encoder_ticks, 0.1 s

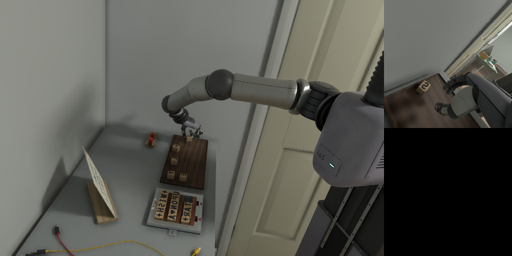R joints 94 20 -46 65 17 -66 139, 305 -537 855, -7 -20 -98, -99 9 5, 29, tips 13 18 104, 20 60 105, 5 60 105, -9 34 55. Torso joints 823. Base. Camera 681 500 1495, -30 -82 -48, -95 27 14
3112,2279,1524,2787,2246,1294,3632,29,13,18,104,20,60,105,5,60,105,-9,34,55,823,0,0,2048

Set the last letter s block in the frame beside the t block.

3075,2329,1515,2721,2237,1306,3614,29,12,18,104,20,60,105,5,60,105,-9,34,55,823,0,0,2048
